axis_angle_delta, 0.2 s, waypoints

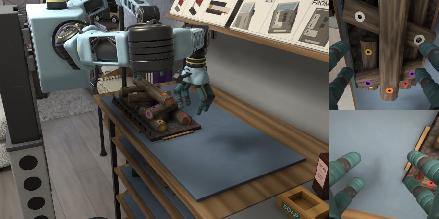R 401 -280 166, -1 0 -100, -40 92 0, 52, tips 18 -34 130, 19 34 131, -19 34 131, -19 -34 131. L 365 21 186, -1 -2 -100, 99 10 -1, 80, tips 19 48 131, 19 -48 131, -19 -48 131, -19 48 131. Base. Camera -53 -1084 572, 37 83 -41, 92 -40 1

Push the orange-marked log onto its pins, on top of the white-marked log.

right position: 0.0 0.0 0.0; gripper: 5.3; thumb: 0.0 0.0 0.0; index: 0.0 0.0 0.0; middle: 0.0 0.0 0.0; ring: 0.0 0.0 0.0
left position: -3.6 -0.3 3.7; rotation: 0.51 0.86 -0.05 0.3; gripper: 8.0; thumb: 0.0 0.0 0.0; index: 0.0 0.0 0.0; middle: 0.0 0.0 0.0; ring: 0.0 0.1 0.0
base: 0.0 0.0 0.0
